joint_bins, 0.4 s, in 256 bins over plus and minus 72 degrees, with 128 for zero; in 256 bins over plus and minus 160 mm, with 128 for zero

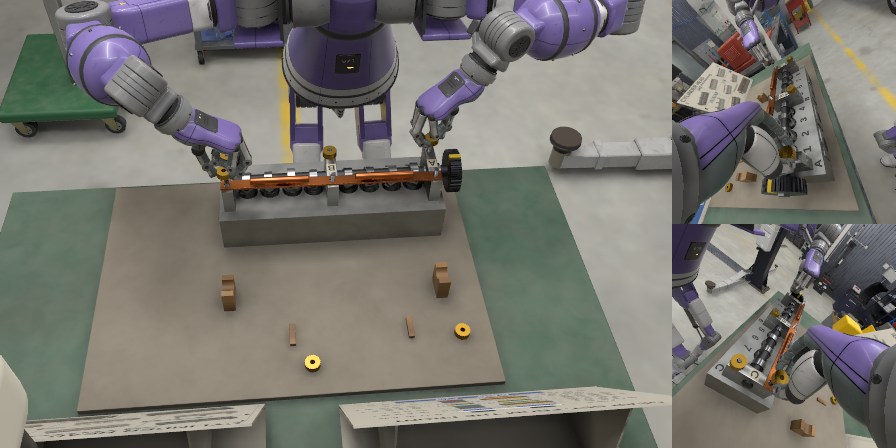R joints 120 72 -80 104 126 -82 -56, 423 -250 181, 0 1 -100, -1 100 1, 18, tips 15 28 124, 24 62 125, 6 61 125, -10 42 56. L joints 131 71 -89 136 107 -60 -4, 353 125 173, 0 0 -100, -34 94 0, 18, tips 15 -30 124, 24 -63 126, 6 -63 125, -10 -43 56. Torso joints 429. Base. Camera 1261 -134 1001, -65 6 -76, 8 100 1

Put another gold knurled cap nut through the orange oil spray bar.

127 128 128 128 127 128 127 10 128 128 128 128 128 128 128 128 128 128 128 128 128 128 128 128 128 128 128 8 128 128 128 128 128 128 128 128 128 128 128 128 128 128 128 128
